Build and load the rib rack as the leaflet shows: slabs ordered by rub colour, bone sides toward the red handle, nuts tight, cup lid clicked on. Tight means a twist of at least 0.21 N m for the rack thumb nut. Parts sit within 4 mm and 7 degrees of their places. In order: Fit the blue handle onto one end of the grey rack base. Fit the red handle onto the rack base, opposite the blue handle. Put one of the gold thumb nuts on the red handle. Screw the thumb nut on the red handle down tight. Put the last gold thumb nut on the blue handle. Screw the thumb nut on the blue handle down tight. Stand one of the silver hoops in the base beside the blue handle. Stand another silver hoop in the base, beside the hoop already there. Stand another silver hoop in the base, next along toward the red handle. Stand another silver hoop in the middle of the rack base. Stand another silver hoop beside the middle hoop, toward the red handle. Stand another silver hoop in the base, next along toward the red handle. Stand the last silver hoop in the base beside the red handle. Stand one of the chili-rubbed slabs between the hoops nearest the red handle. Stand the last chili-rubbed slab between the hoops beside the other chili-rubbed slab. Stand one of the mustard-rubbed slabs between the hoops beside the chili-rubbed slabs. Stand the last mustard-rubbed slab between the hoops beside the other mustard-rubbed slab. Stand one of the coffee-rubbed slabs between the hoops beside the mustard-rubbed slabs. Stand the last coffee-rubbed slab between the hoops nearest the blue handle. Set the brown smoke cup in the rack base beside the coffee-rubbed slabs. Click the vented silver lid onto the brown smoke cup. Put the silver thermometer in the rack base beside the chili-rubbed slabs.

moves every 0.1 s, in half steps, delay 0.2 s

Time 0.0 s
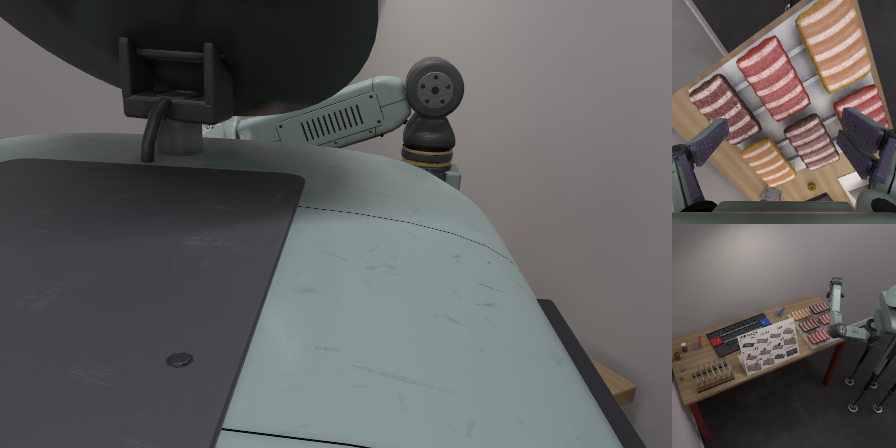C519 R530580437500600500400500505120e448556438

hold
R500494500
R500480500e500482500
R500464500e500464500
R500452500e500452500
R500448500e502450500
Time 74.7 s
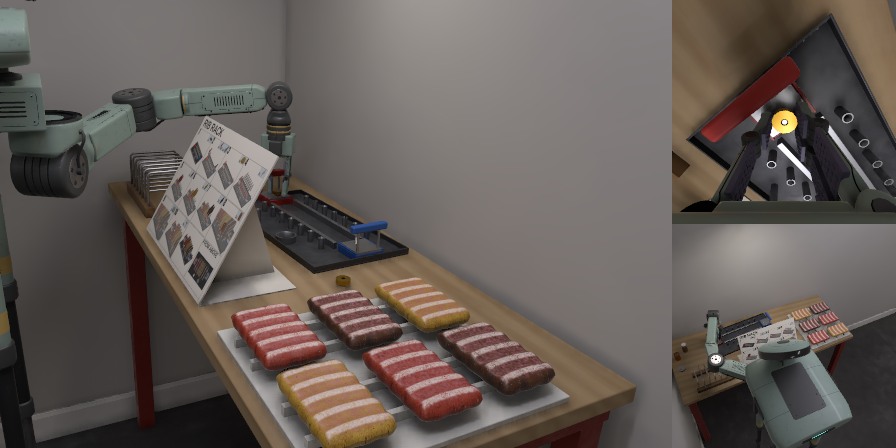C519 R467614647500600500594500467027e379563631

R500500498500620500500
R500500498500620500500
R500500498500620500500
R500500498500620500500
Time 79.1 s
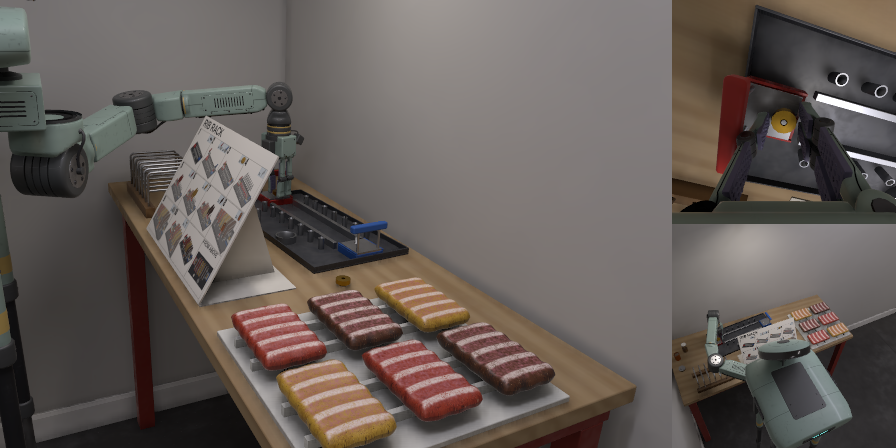C519 R467614647500600500586500450035e379564631

R500500500500380500500
R500500500500382500500
R500498500500380500500
R500500500500388500465
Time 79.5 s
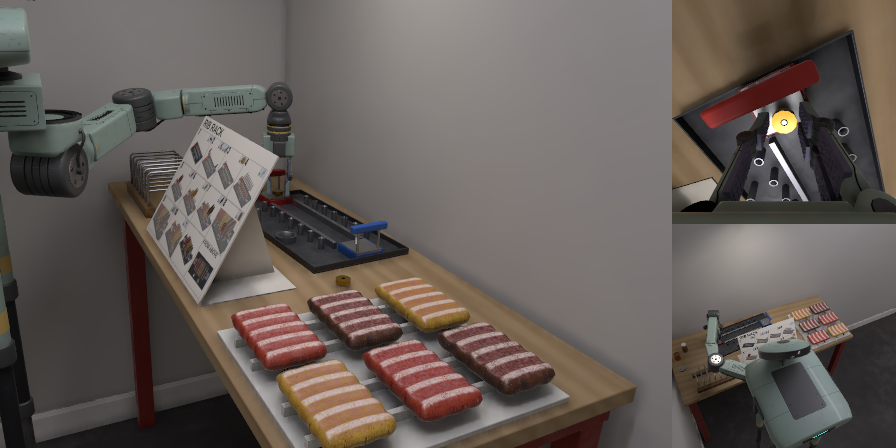C519 R467614647500600500595500533035e379562630

R500500500500430500500
hold
R500500500500496498500
hold
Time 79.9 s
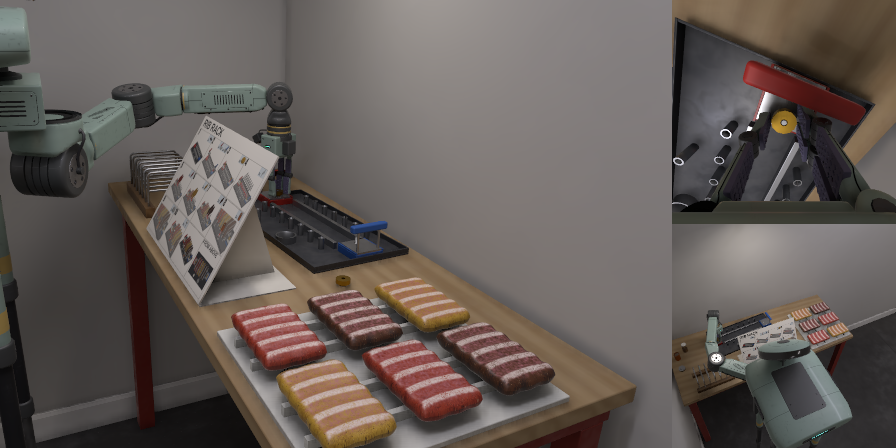C519 R467614647500600500556500583028e379560630

hold
hold
hold
hold
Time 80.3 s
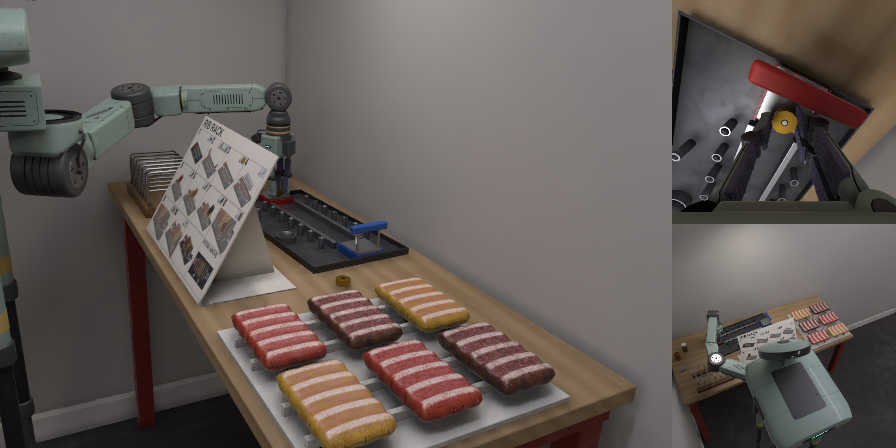C519 R467614647500600500555500583027e378560630

hold
R502500500500546500500
R502500500500590500500
R502500500500610500500
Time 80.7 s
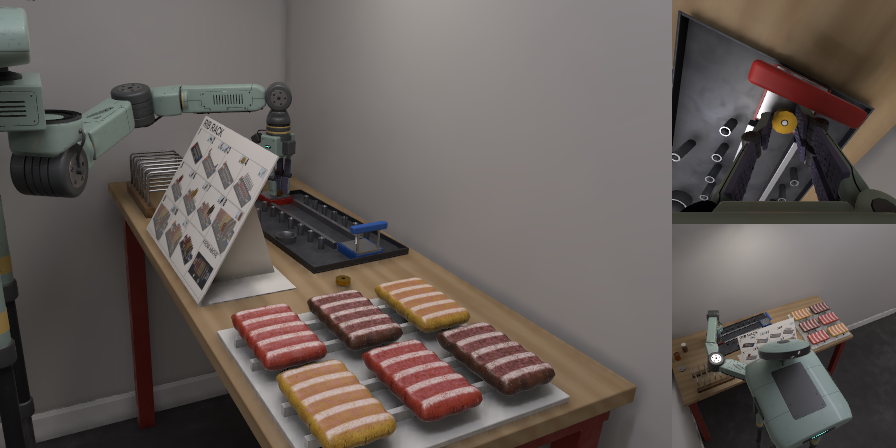C519 R467614647500600500558500582027e378560630

R502500500500614500500e501518502
R502500500500612500500
R502500500500614500500
R502500500500612500500
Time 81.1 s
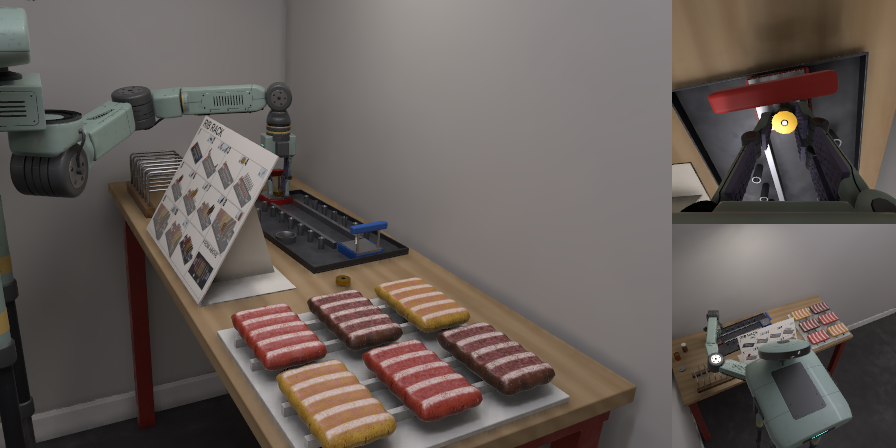C519 R467614647500600500599500516027e378563631

R500500500500612500500
R500500498500614500500
R500500498500614500500
R500500498500612500500
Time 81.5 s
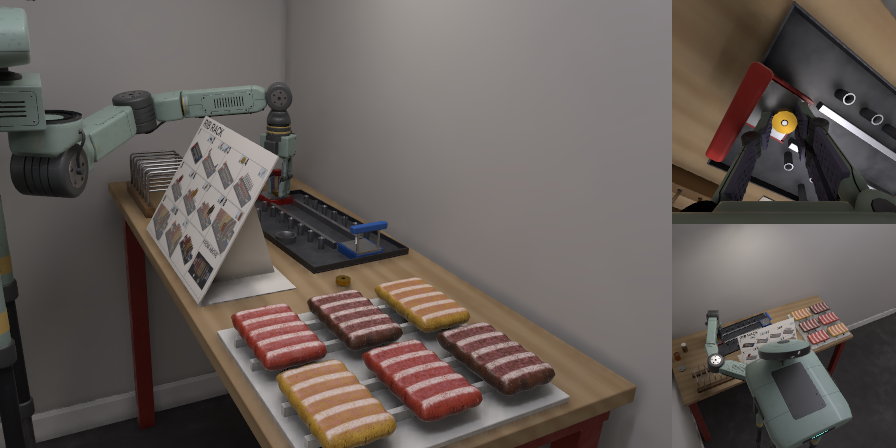C519 R467614647500600500579500439027e379565631

R500500498500614500500
R500500498500614500500
R500500498500610500500
R500500500500612500500
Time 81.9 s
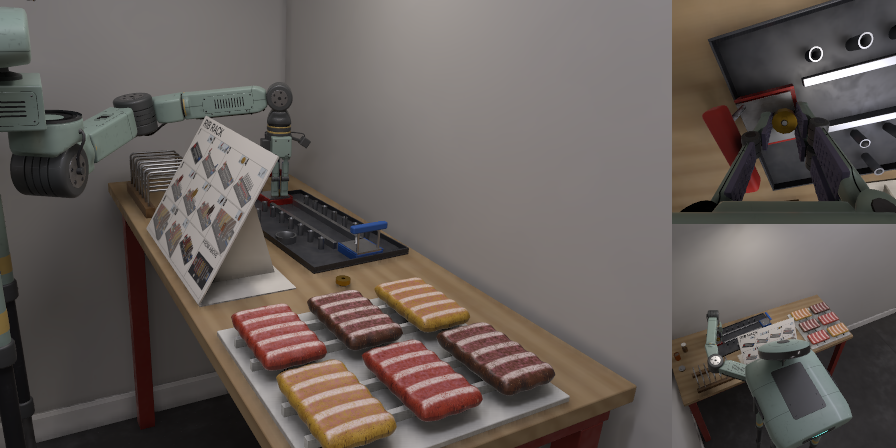C519 R467614647500600500510500401027e379566631

R498500500500610500500
R498500500500614500500
R498500500500604500500
R498498500500566500500
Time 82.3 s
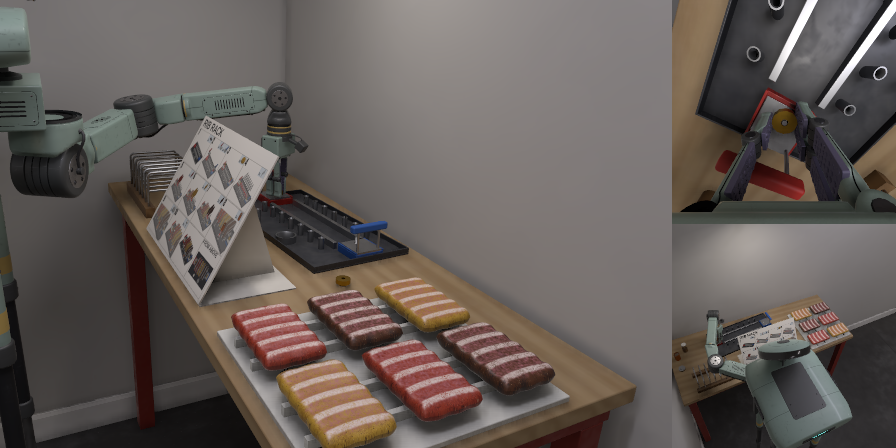C519 R467614647500600500434500425027e379567631

R498498500500524500500
hold
hold
R498498500500512500500
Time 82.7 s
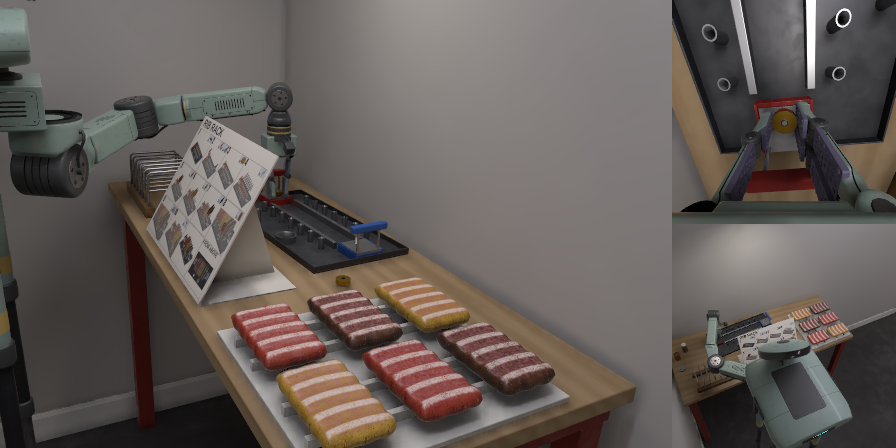C519 R467614647500600500410500457027e379567631

R498498500500524500500
R498498500500530500500
R498498500500530500500
R498498500500530500500
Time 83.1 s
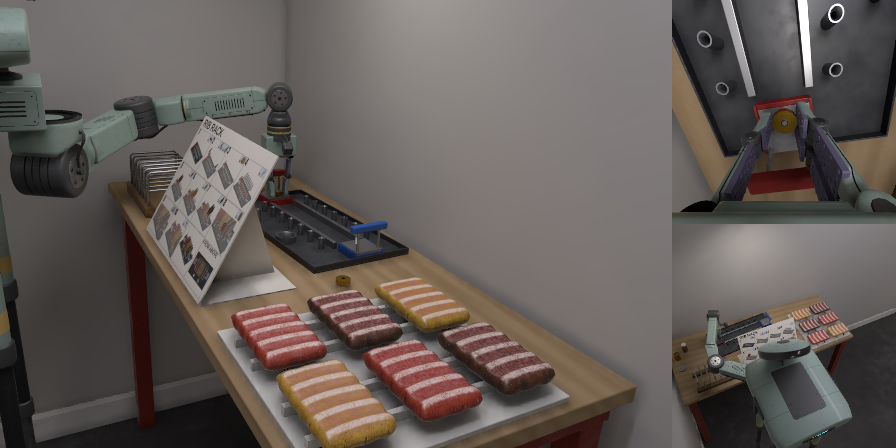C519 R467614647500600500406500467027e379567631

R498498500500530500500
R498498500500532500500
R498498501500532500500e498510501
R498498501500530500500
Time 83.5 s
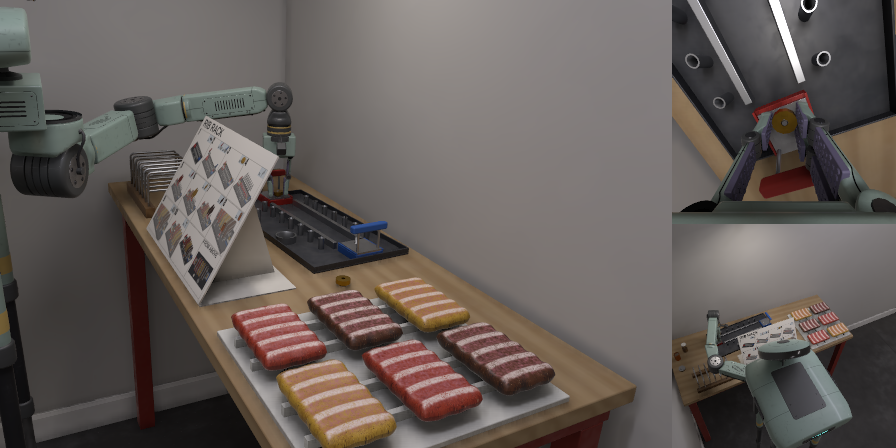C519 R467614647500600500400500493027e379568631

R498498501500530500500
R498498500500532500500
R498498501500530500500
R498498501500520500500
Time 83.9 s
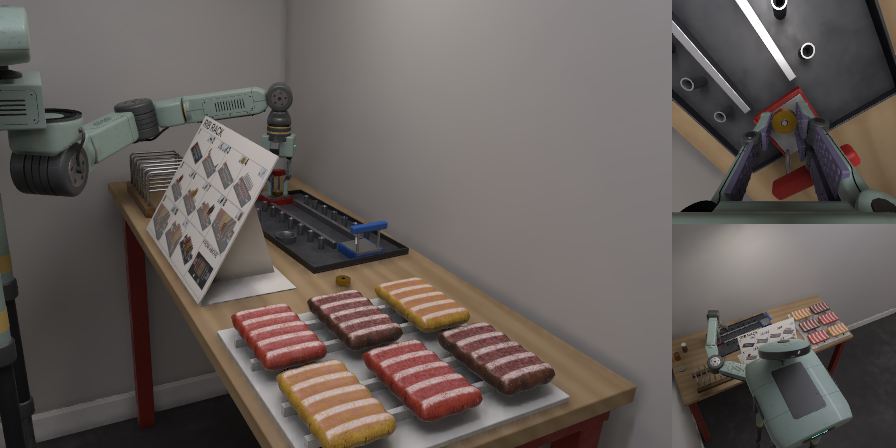C519 R467614647500600500401500515027e379569631

hold
hold
R500498502500506500500
R500498502500512500500
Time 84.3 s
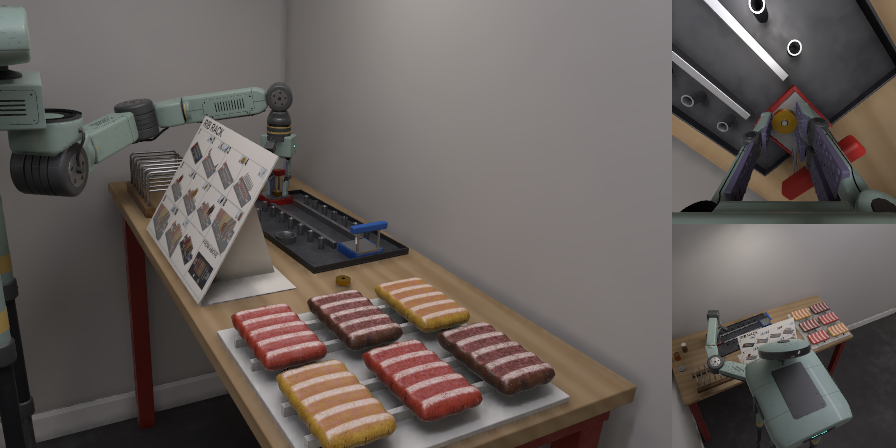C519 R467614647500600500403500524027e379569631

R500498502500516500500
R500498502500516500500
hold
hold
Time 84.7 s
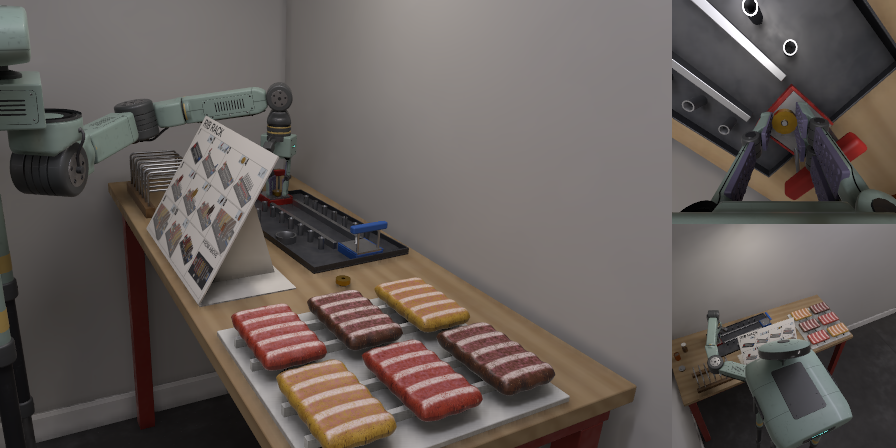C519 R467614647500600500405500532027e379569631

hold
R500498502502506500500
R500498502502512500500
R500498502502514500500
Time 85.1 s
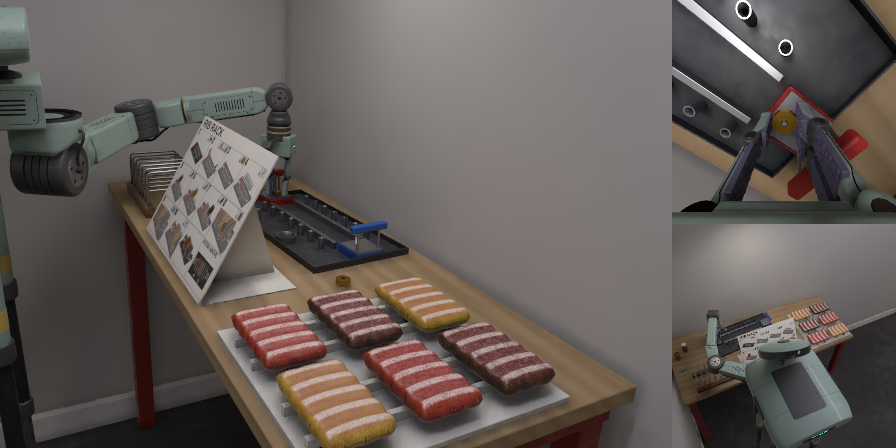C519 R467614647500600499406500534027e379569631

R500498502500512498500
R499498504500508498500
hold
hold
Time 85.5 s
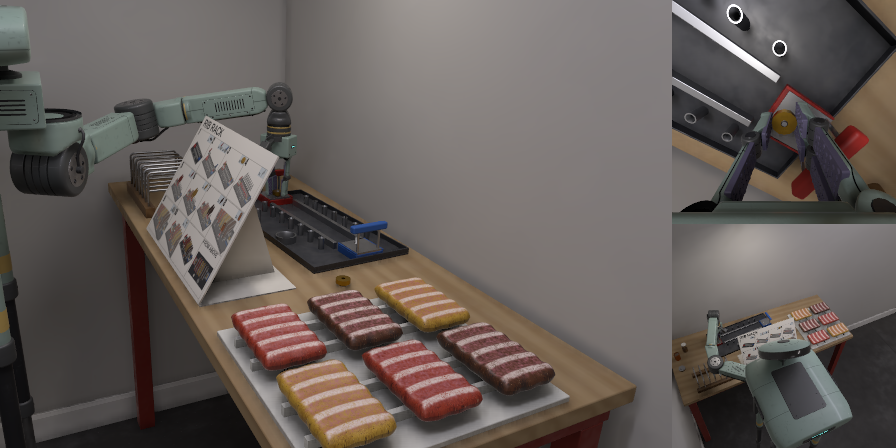C519 R467614647500600500410500543027e379569631

R501498502502508500500
R501498502502514500500
R501498504500512500500
hold
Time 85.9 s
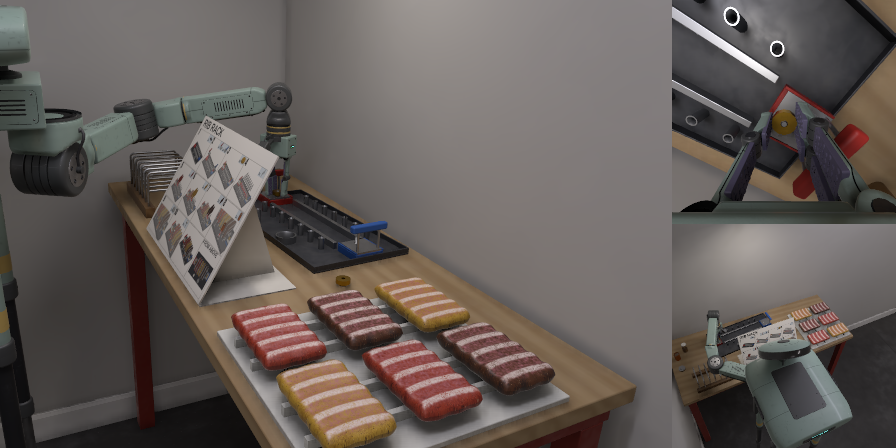C519 R467614647500600500412500548027e379569631

hold
R500500500500500500500
hold
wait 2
R500500500500500500510
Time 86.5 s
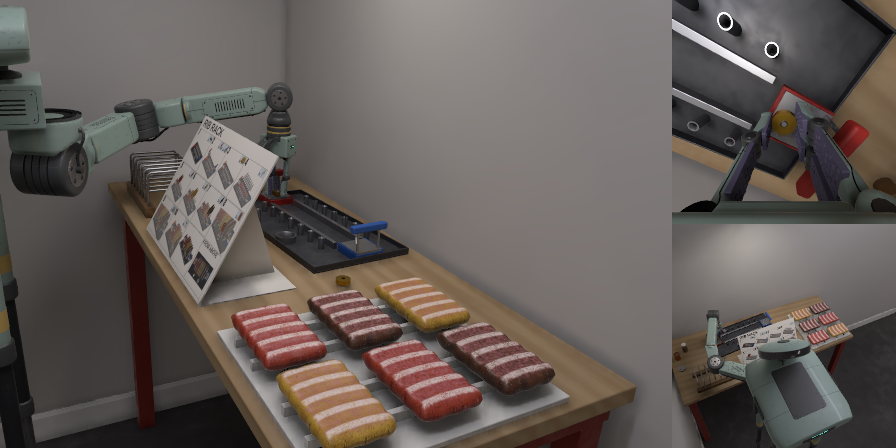C519 R467614647499600499413500549027e380569631

R500500500500500500508
hold
hold
hold
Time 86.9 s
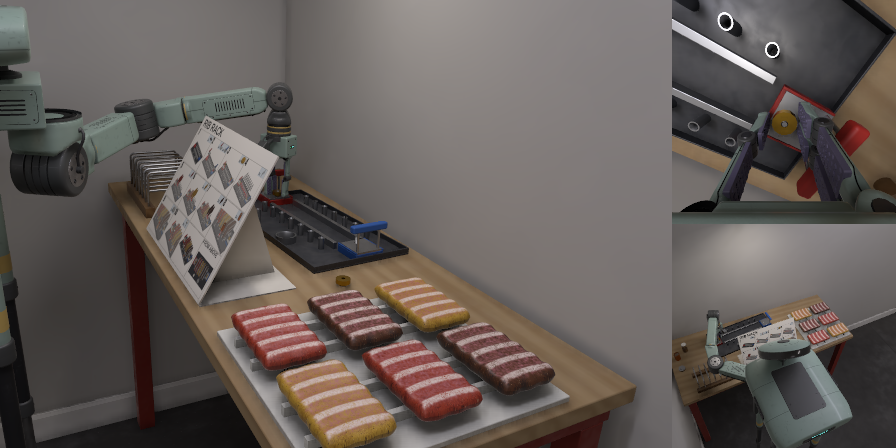C519 R467614646499600499413500550035e380569631

hold
Re496488499
R500500502502500499500e493456496
Re490432491
Re493424486
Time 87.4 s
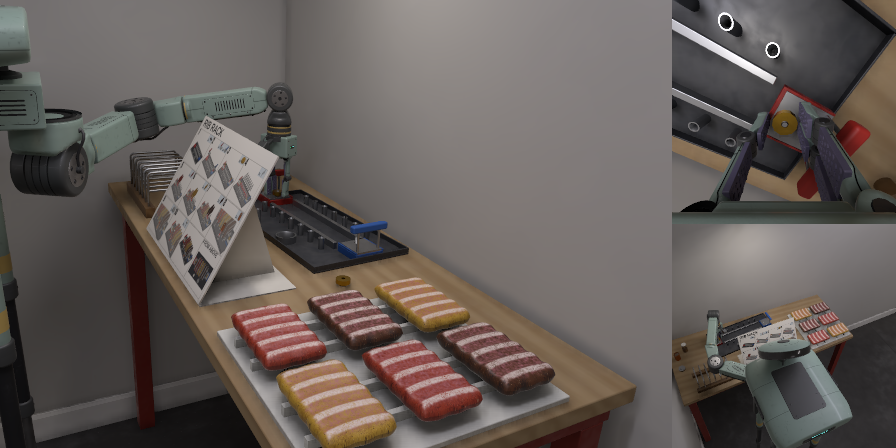C519 R467614646499600500413500550035e379566631

Re498422481
Re501426478
Re506428475
Re512430470
